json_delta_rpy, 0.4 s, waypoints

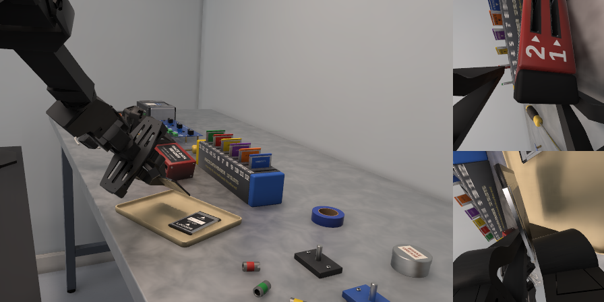R 404 20 61, 63 40 -67, -62 -26 -74, 4. L 493 255 57, 83 -47 -30, -11 39 -91, 66. Camera 158 -710 326, 45 85 -25, 89 -45 6

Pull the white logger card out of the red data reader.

{"right": {"position": {"x": -3.1, "y": -6.3, "z": -7.6}, "rotation": {"roll": -2.1, "pitch": -1.2, "yaw": 0.4}, "grip": 0.00}, "left": {"position": {"x": -6.8, "y": -2.0, "z": -16.6}, "rotation": {"roll": -0.7, "pitch": 6.9, "yaw": -4.1}}}
